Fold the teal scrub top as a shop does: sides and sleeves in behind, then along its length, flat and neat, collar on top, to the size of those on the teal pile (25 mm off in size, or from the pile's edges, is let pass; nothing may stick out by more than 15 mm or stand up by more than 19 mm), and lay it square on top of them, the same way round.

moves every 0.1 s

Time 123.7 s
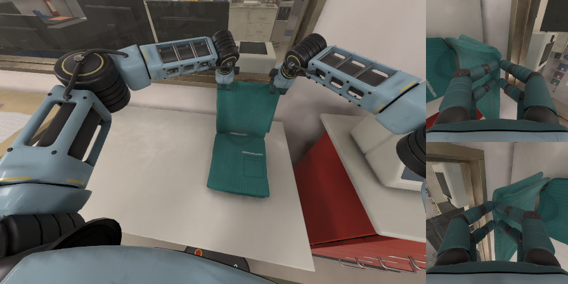C550 R564572386511574567489568427000t520489629i519505627m481507628r481491628e588537279 L513572394511574567511432573000t519511628i519495627m481492628r481508628e442533316 E515550

R497499481496500501500 L497499481496500500500e496494499
R497499481496500501500 L497499481496500501500
R497499481 L496499481497500501500
R497499480496500500500 L497499480496500501500
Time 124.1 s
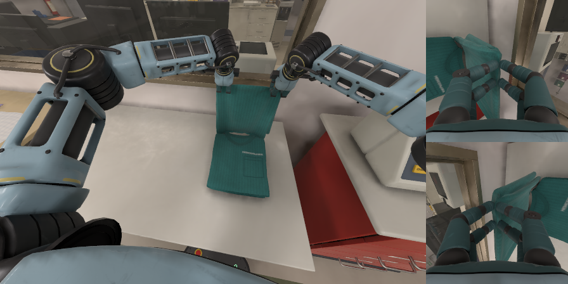C550 R563572381510576564488565425000t520489629i519505627m481507628r481491628e592536277 L512572389510576564512436575000t519511628i519495627m481492628r481508628e439531316 E515550

R497499481496500500500 L497499481
R497499485 L497499486497500500500
hold
L499499496
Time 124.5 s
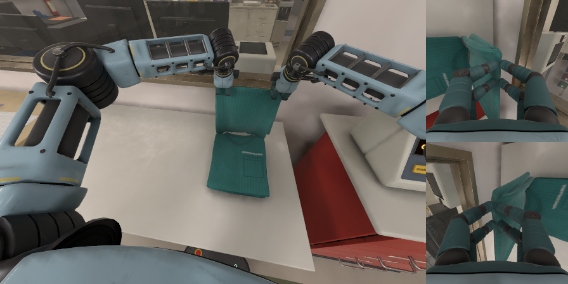C550 R562572376510578561488562422000t520489629i519505627m481507628r481491628e594535275 L511572384510578561512438577000t519511628i519495627m481492628r481508628e437530315 E515550

R500499498
hold
hold
hold
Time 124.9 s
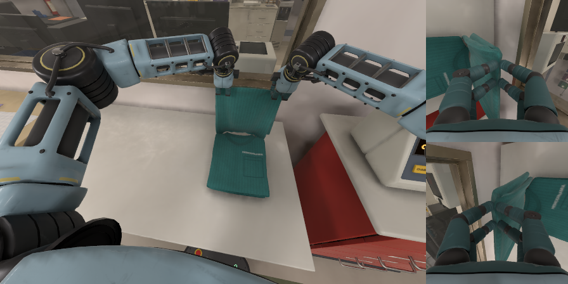C550 R562572376510579561488562422000t520489629i519505627m481507628r481491628e594535275 L511572384510579561512438578000t519511628i519495627m481492628r481508628e437530315 E515550

hold
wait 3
R499502493 L499503493
R498505488499500501500 L498506488499500500500
R497508483 L497509484
